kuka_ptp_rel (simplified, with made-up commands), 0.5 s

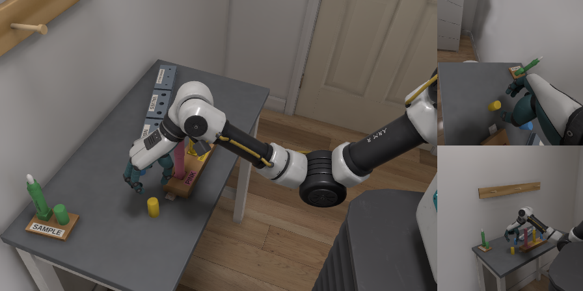R joints 26 8 99 23 -88 -21, 547 -224 113, 0 0 -100, 89 45 0, 39, tips 15 20 124, 24 74 126, 7 74 126, -10 40 66, -21 39 59. Torso joints 343. Base. Camera 377 353 833, 3 -71 -71, -99 -10 5

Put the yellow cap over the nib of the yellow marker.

PTP_REL {A1 -0.87, A2 -0.28, A3 -3.11, A4 1.02, A5 3.22, A6 -3.52}
GRIP(39.2)
